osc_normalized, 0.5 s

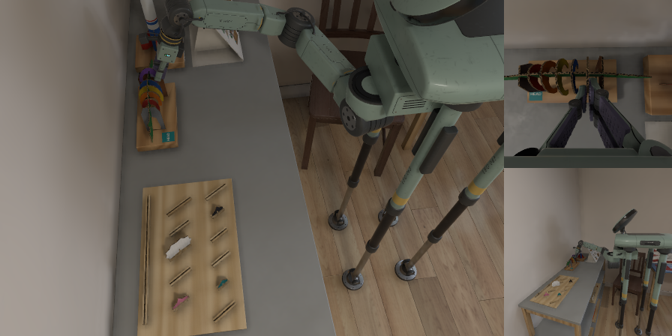R 804 -297 149, 42 1 -91, 0 -100 -1, 2. Base. Camera 596 688 1065, -4 -55 -84, -99 11 -2

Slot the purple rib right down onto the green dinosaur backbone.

[0.011, 0.001, 0.063, -0.003, 0.238, 0.002, 1.00, 0.000, 0.000, 0.000]
